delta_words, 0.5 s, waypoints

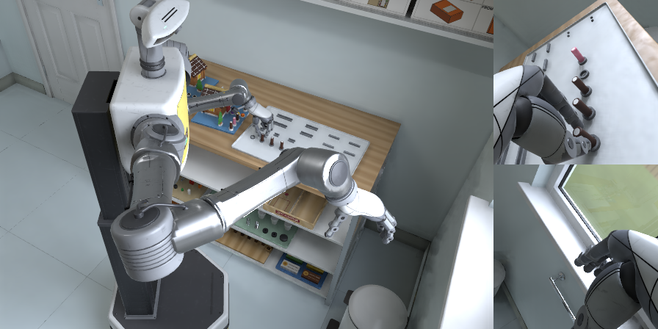R 274 770 604, 0 100 0, 100 0 3, 104, tips 9 -10 133, 25 112 135, 7 113 135, -11 113 131. L 116 1220 1476, 5 100 -1, -97 6 25, 2, tips 16 -37 135, 17 -63 136, 7 -47 80, -11 -43 71. Base. Camera 1265, 3 69 72, 100 -4 0

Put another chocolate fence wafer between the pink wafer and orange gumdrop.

R away 1t500500500 L up 26 away 1 close 2t501488496i501512496m500500494r500500494 B500500500
